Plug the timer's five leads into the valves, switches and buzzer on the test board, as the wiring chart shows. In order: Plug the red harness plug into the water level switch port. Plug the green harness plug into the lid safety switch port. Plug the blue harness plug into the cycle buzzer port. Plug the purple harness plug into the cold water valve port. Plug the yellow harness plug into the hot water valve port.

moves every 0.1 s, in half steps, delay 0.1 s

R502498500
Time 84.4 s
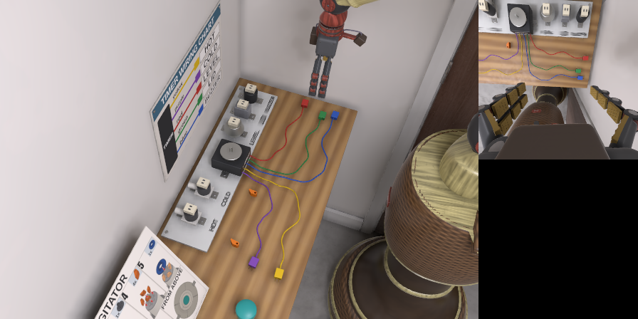C555 R555768511500600500528500596132e627641460

R502502500
R502516500e494520503
R502534500e494538503
R504548497e494548503
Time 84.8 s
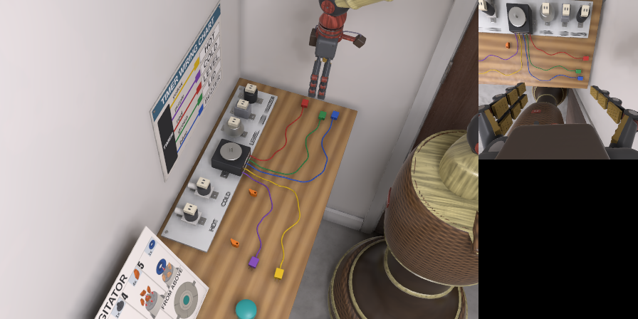C555 R555771511500600500528500596132e626643461

R502548498e493546505
R502544500e493544505
R502534500e496542503
R504520499e502536498
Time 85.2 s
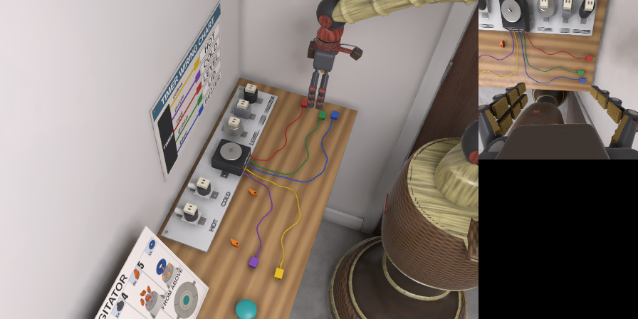C555 R555783511500600500528500596132e626654461

hold
R502496500
hold
hold
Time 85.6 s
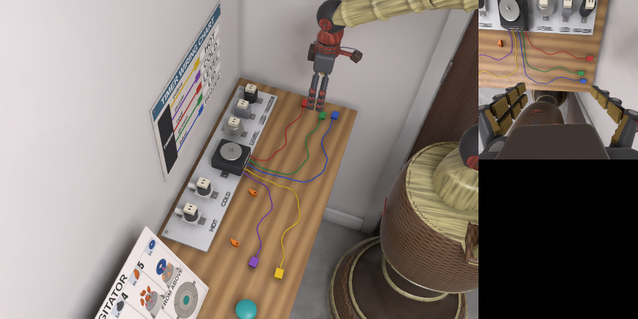C555 R555783511500600500528500596132e627656460

hold
R502500510502490500460
R501504522504476499460
R499512535506464499460
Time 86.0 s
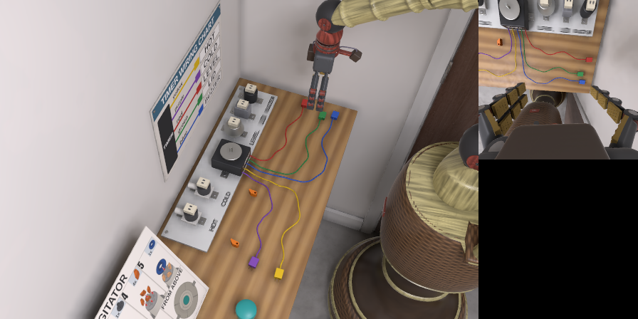C555 R555784513500600501520499598132e626657461

R499522545508454497500
R500530551509446495460
R500538553509442495460
R500544553509442495460
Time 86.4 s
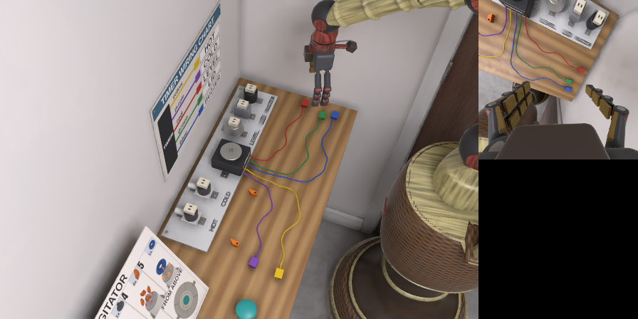C555 R554791523502600507482494598109e620660467

R500548553511442492460
R500552551511440490460
R497554549509440491460
R499558547508442489460
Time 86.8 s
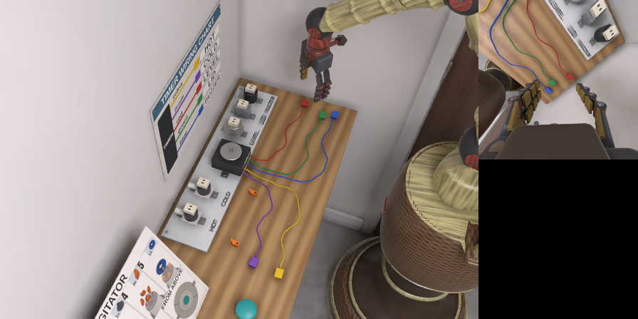C555 R554800533504599513446491584076e615664472

R501562546508442487466
R498568543508440487500
R500570538508442487500
R500566528506450489500
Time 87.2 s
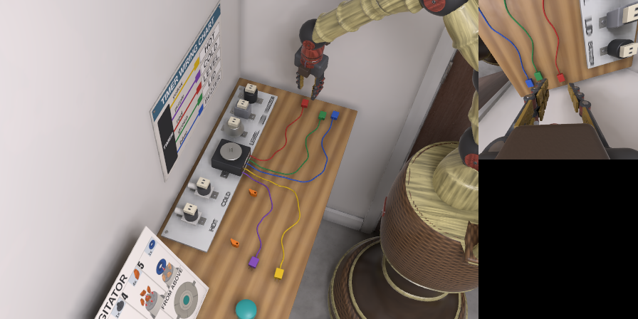C555 R553817544507598520413496549038e604673483

R499558520507460491500
R502546510505474493500
R503534504504488497500
R500518500502496500500
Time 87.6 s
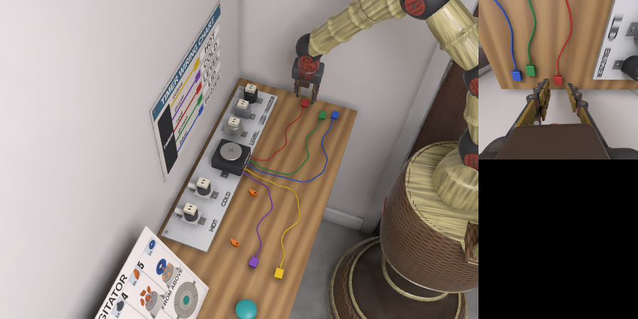C555 R553828547508597524404500530038e599679487

R502506498
hold
R502498498
hold
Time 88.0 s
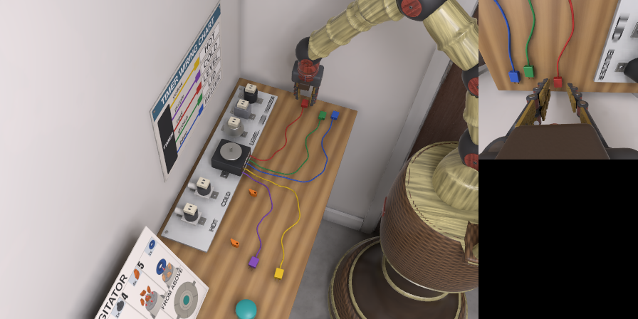C555 R553829547508597525404500529038e599680488

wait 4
R503494495
R503492495
hold
hold
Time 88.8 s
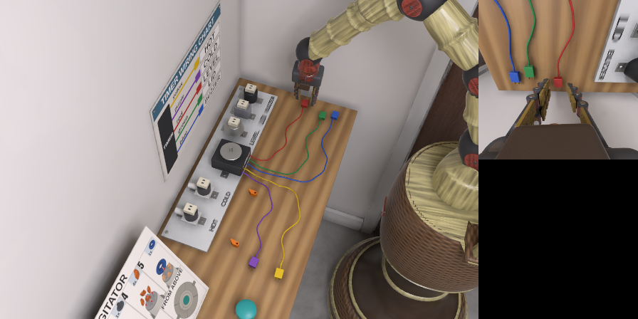C555 R553829547507597525404500529038e599680487

hold
R499510496500498500500
R501522494500496500500
R501530494
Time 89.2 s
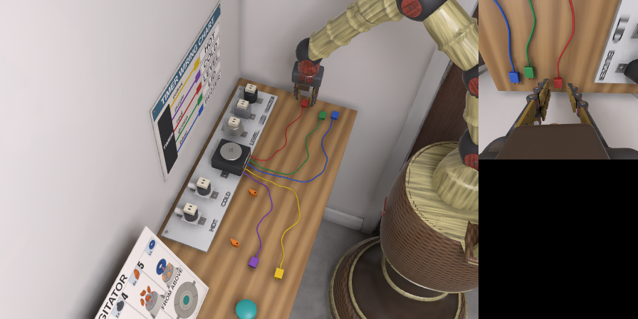C555 R553831546507597525404500528038e598681488

R501528496
R501522496
R502514498
hold
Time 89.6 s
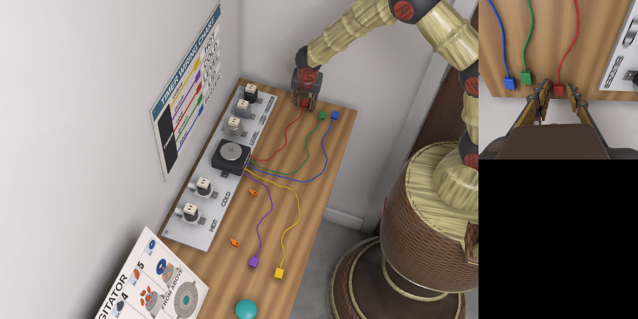C555 R553837546507597525404500528038e596684490

hold
R502498498
R502498498500498500462
hold
hold
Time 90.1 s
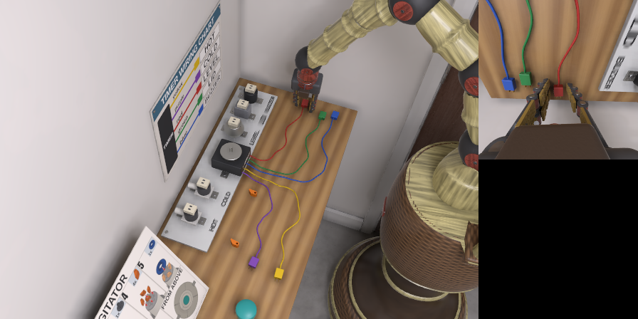C555 R553837546507597525404500527038e596685490

hold
hold
hold
hold
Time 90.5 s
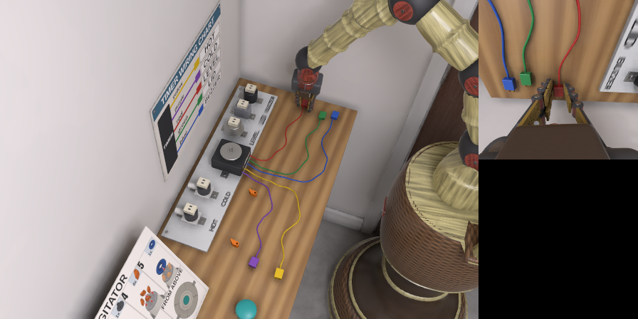C555 R553837546507597524404500527022e596685490

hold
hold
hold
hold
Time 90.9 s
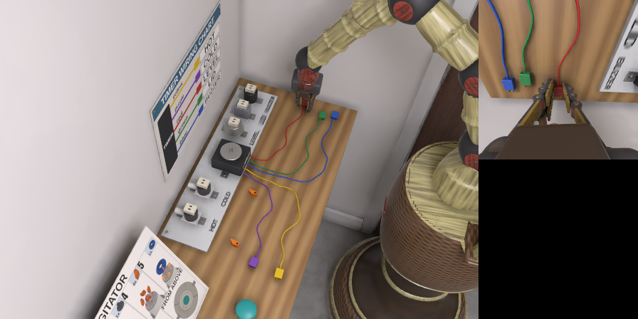C555 R553837546507597525404500527021e596685490

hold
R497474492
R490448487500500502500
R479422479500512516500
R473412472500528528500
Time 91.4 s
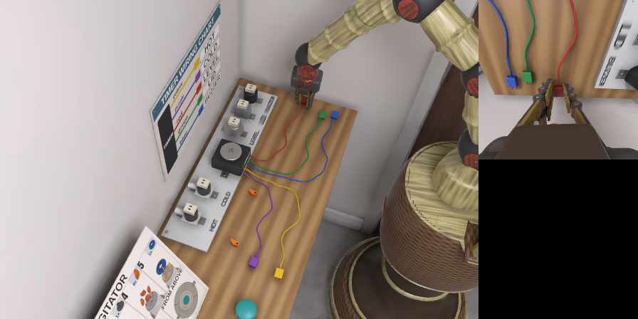C555 R551828544504597525405496530022e599679486

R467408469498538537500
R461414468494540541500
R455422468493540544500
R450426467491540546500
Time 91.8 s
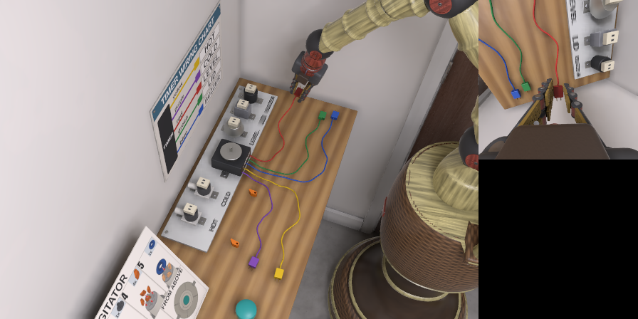C555 R543811537483595524421472555022e611668476

R448430465493540546500
R448436465497540545500
R453448469498536541500
R457460472498530539500
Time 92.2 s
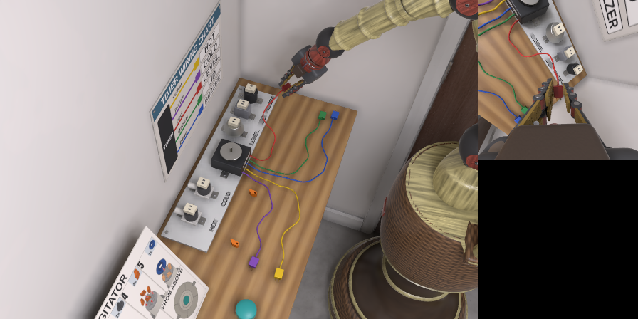C555 R532798530461587529452454574021e618663467

R458468476498528539500
R454472475496528543500
R449474473493530548500
R449478471489530550500
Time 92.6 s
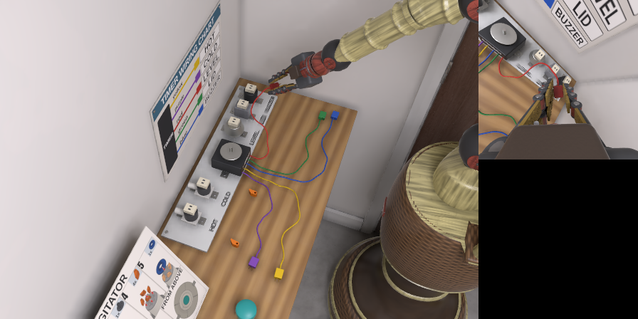C555 R522793526444574537484447583021e620663463

R449484471486526553500
R450496477482524553500
R450504479480520554500
R451514483476516552500
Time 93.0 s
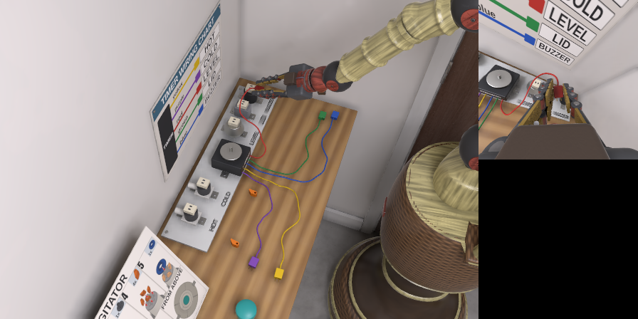C555 R512791521427555541518458589021e615668463

R453524485472512553500
R455536487470510553500
R460548490471506549500
R467558493474502542500
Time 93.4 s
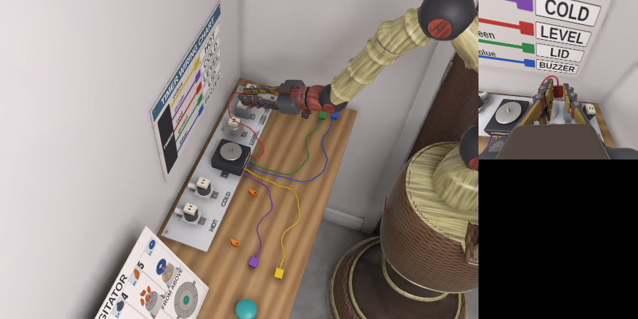C555 R502799518414534538536488592021e601681470

R475558498481502531500
R486548498489500518500
R492534499
R498518500
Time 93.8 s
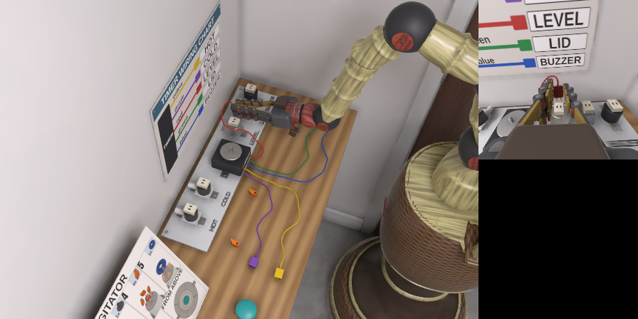C555 R497809518410525536537502593021e592692476

R500506500
hold
hold
hold
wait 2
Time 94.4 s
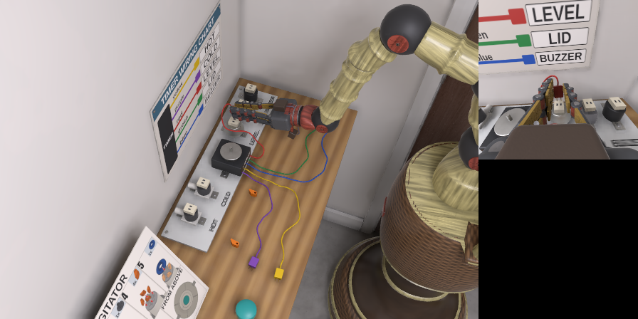C555 R497811518410525535537502593021e591695477

hold
R502498502
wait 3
R510472497502500498500
R517450495505500493500
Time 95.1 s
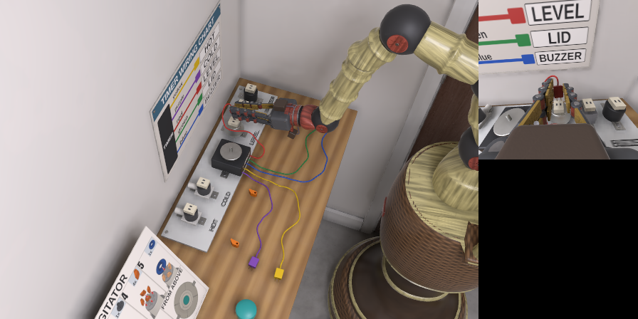C555 R497811518410525535537502593021e592693476

R526438496513500480500
R534444497523498466500
R542456498527494453500
R546468499529490449500
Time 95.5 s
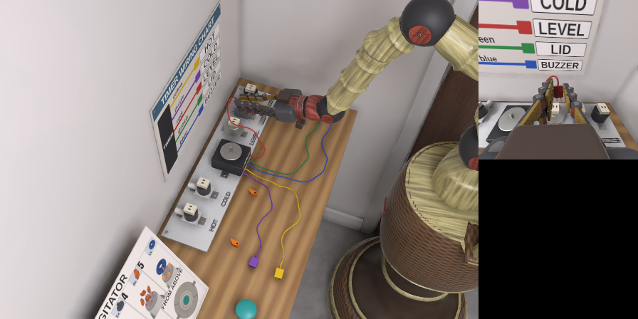C555 R503799517415536538535484593021e604678469

R547478503526486447500
R547488503526482445500
R547496505522478446500
R547502505518474447500
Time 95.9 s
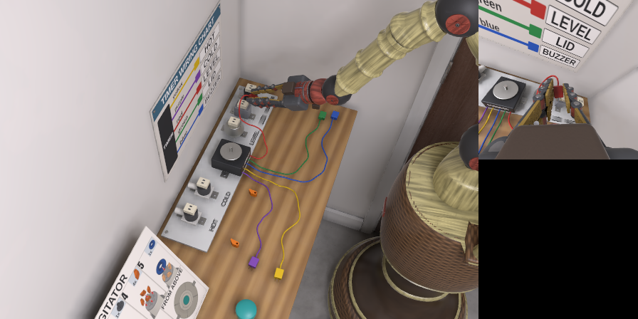C555 R513796518428558538512456589021e615668463

R547506505514470447500
R545510505511470450500
R537512506508474460500
R527512506506480471500
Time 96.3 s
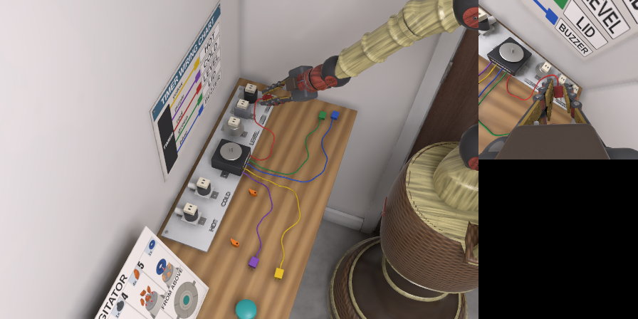C555 R522798519445577532477449583021e618664463

R523510505503482477500
R523508505501484478500
R528512508500478474500
R536520509501468465500
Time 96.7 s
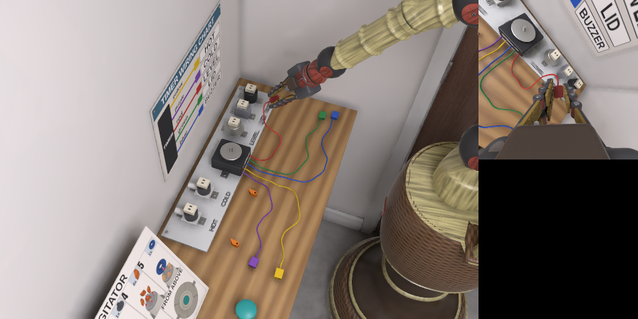C555 R526800519456585527458453578021e617664465

R544530509498460460500
R546538511492454459500
R547544513484452464500
R547550513477452471500
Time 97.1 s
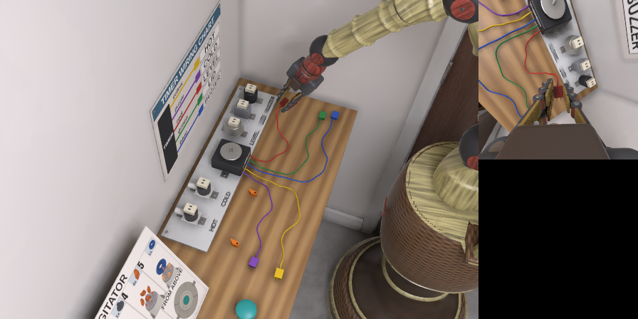C555 R534806521472595516430469564021e613665469

R545556513472452478500
R543564514467452483500
R539570514470460488500
R532572513479474495500
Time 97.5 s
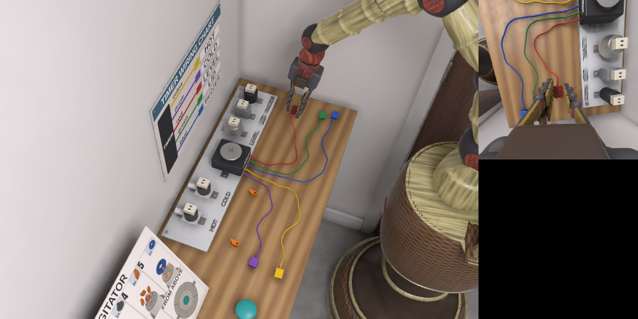C555 R544821525490599486406496535021e603677488

R524562511490488498500
R515546504
R506528499500500500500
R504514497
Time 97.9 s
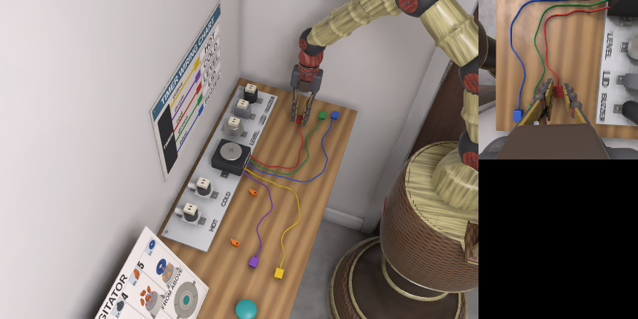C555 R547832527494597478404500527021e600684495

R502504500
hold
hold
hold
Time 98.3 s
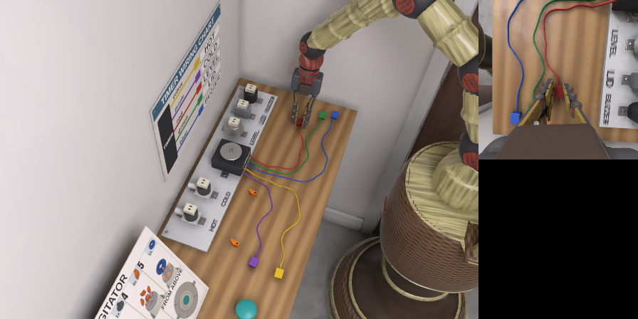C555 R548835527494597478404500527021e599686496

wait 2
R499496496
Re502512490
hold
Re503510493
hold
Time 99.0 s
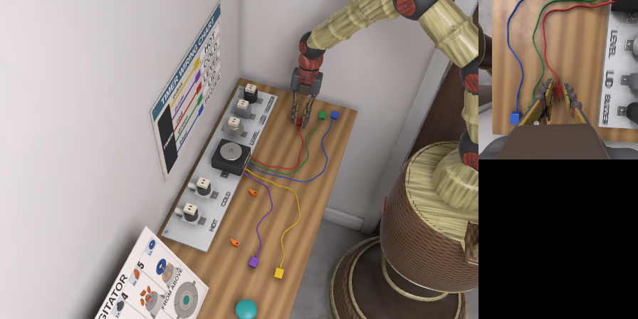C555 R547835527494597478404500527021e600686495

R502496498500500500510
R502496498500500500506
hold
hold
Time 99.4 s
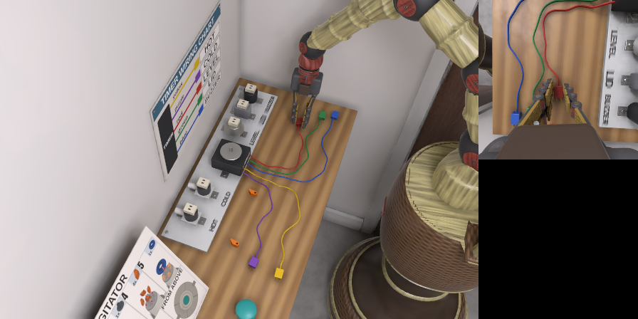C555 R547835527494597478404500527024e600686495

hold
hold
R502498498504500499500
R501500496514500496500
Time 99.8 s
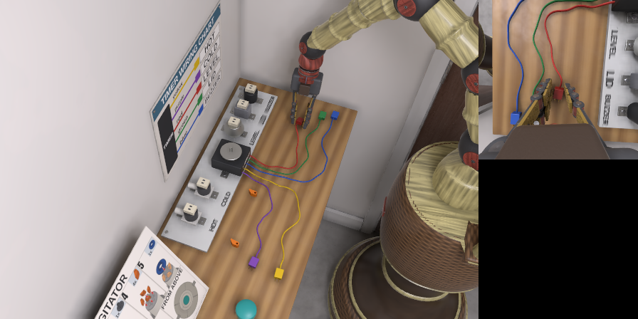C555 R547835527494598479404500527027e600686495

R501500492525500492500
R501500492533500491500
R501500492533500491500
R501502492533500491500
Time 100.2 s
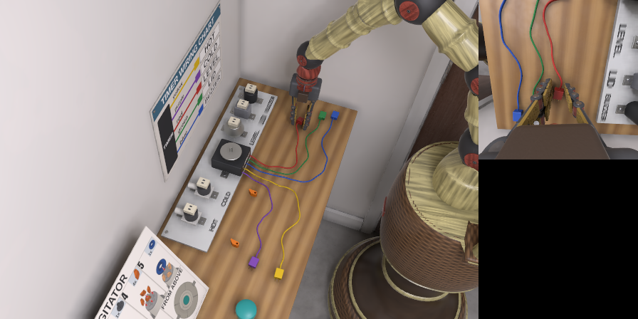C555 R548836526499600499404500527027e598683487

R499500494533500489500
R499500492533500489500
R499500494531500491500
R499498496521500495500
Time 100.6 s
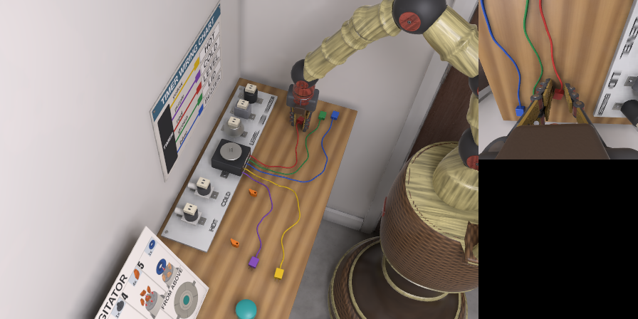C555 R547836525506598521404500527027e595683478

hold
R502496500
hold
hold
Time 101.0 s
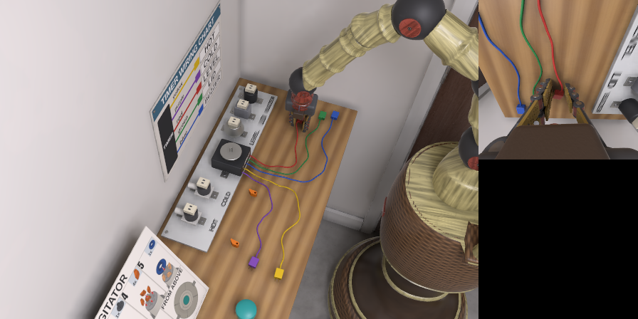C555 R547836524507597525404500527027e595684477

hold
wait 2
R502498500
hold
hold
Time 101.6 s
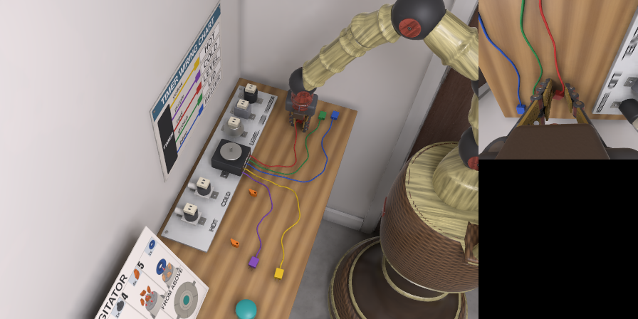C555 R547837524507597525404500527027e594684477

hold
R502498500500500500511
hold
R502496500
hold
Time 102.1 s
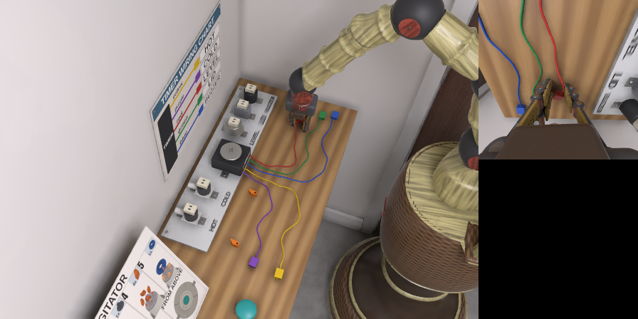C555 R547837525507597525404500527029e594684477

hold
hold
R502490500
R502474500
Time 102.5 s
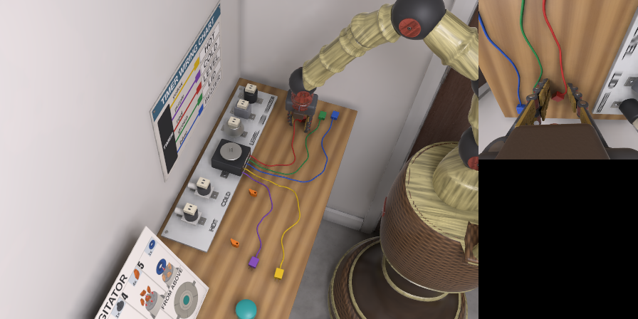C555 R547836525507597525404500527038e594684477

R500468500500508502500
R498478500500524502500
R498488502500534500500
R496490503500536498500
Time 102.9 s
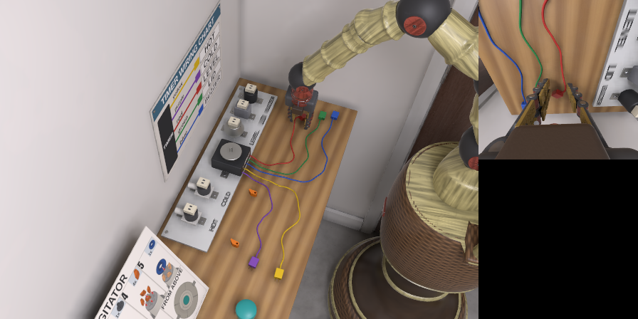C555 R547832525510597524409499541038e596682476

R496490503500536500500
R496490503500538500500
R498492502500530500500
R500494500
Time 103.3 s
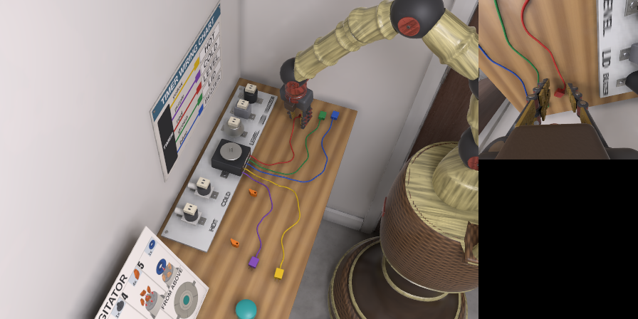C555 R545830526516597520422500562038e593683477

hold
hold
hold
hold
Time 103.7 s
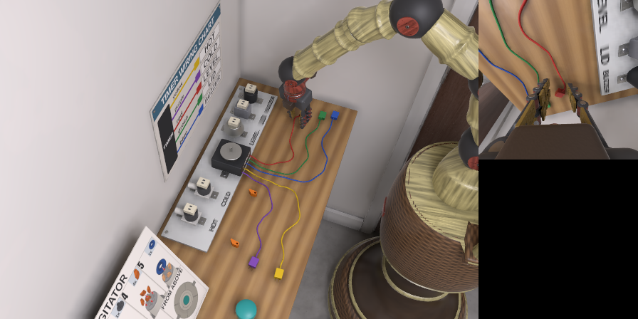C555 R546830526516597520422500563038e593683477

hold
hold
hold
hold
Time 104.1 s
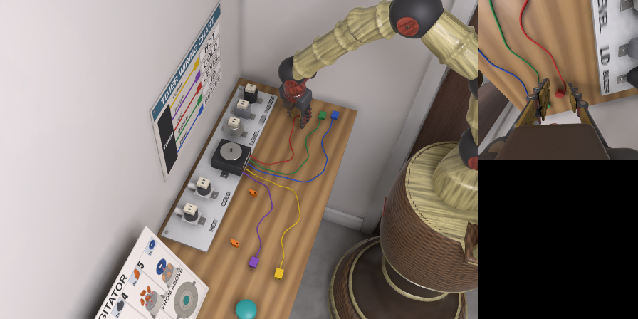C555 R546830526516597520422500563038e593683477

hold
hold
R503494504500510500500
R505490509500522500500
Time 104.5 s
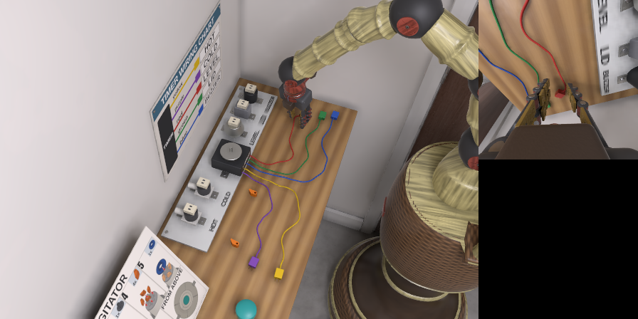C555 R546830526517597520424500565038e593683478

R509488521500534500500
R510490529500542502500
R512496528500542500500
R512500523500536500500
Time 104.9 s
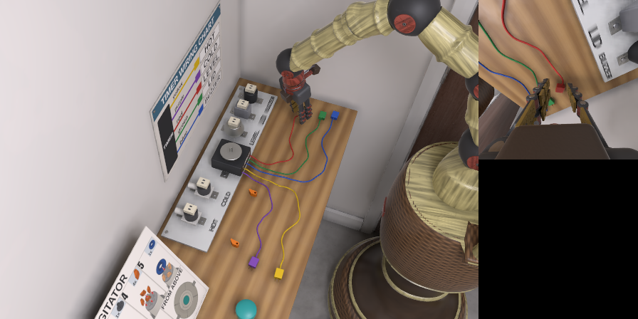C555 R547829531521597515444500583038e593685482

R508502515500526500500
R505500507500518500500
R504500501500510500500
R502498500
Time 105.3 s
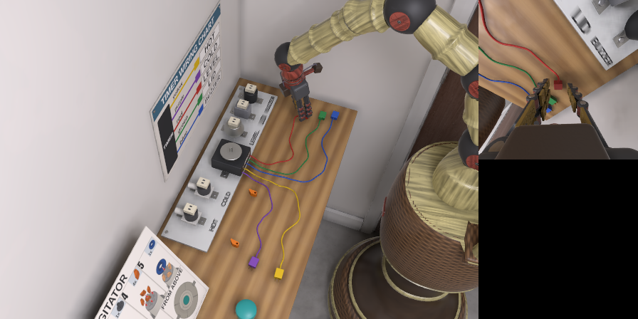C555 R548830533523597511457500590038e592686484

R502498500502502500500
hold
R502496498500500500500
hold
hold
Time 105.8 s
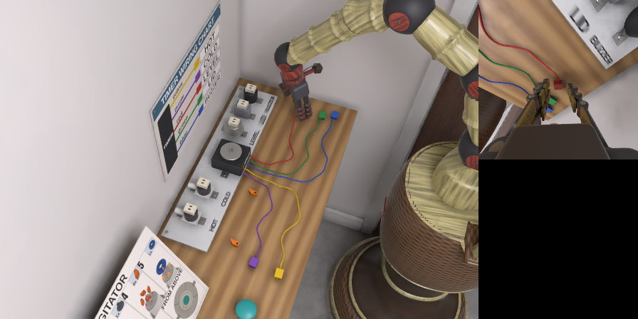C555 R549830534523597511458500591038e592687485

hold
R502508498500498500500
R504520497500496500500
R506528497500496500500
R504528499500496500500
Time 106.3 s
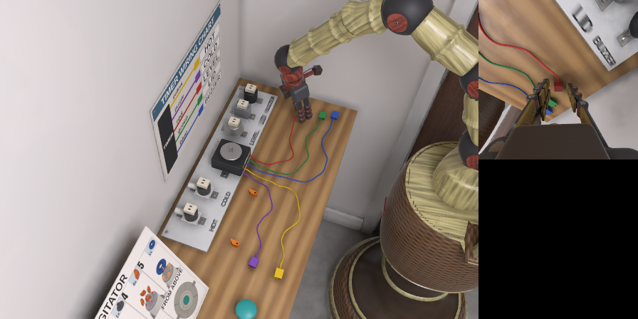C555 R549834533523597511456500590038e591689486

R504520499
R502512498
hold
R502502498500500500462
